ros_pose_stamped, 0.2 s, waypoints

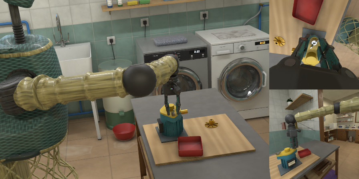R 683 85 174, 0 0 -100, -100 -4 0, 32. Camera 630 -1586 934, -7 93 -36, 100 4 -9
pose: {position: {x: 0.6829, y: 0.0850, z: 0.1741}, orientation: {x: -0.720, y: 0.694, z: 0.002, w: 0.001}}
gripper: {position: 0.0320}

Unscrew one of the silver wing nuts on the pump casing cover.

pose: {position: {x: 0.6823, y: 0.0845, z: 0.1737}, orientation: {x: -0.741, y: 0.671, z: 0.002, w: 0.001}}
gripper: {position: 0.0000}
